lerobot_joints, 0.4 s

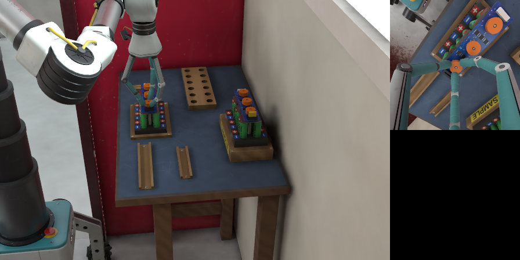R joints 51 37 -76 123 58 -97 71, 431 -80 98, 0 0 -100, 99 15 0, 17, tips 0 -14 198, 15 7 199, -12 7 199. Torso joints 455. Camera 410 -1320 804, 10 83 -55, 99 -12 -1
{"j1.pos": 51.0, "j2.pos": 37.3, "j3.pos": -76.3, "j4.pos": 123.4, "j5.pos": 58.2, "j6.pos": -96.9, "j7.pos": 71.4, "grip.pos": 10, "thumb_x.pos": 0.0, "thumb_y.pos": -13.8, "thumb_z.pos": 198.2, "index_x.pos": 15.2, "index_y.pos": 7.4, "index_z.pos": 199.0, "middle_x.pos": -12.5, "middle_y.pos": 6.7, "middle_z.pos": 198.6, "t1.pos": 455.2}

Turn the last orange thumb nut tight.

{"j1.pos": 51.0, "j2.pos": 37.3, "j3.pos": -76.3, "j4.pos": 123.3, "j5.pos": 58.3, "j6.pos": -96.9, "j7.pos": 71.6, "grip.pos": 10, "thumb_x.pos": 0.0, "thumb_y.pos": -14.7, "thumb_z.pos": 198.1, "index_x.pos": 16.7, "index_y.pos": 7.4, "index_z.pos": 199.1, "middle_x.pos": -13.6, "middle_y.pos": 6.8, "middle_z.pos": 198.7, "t1.pos": 455.2}
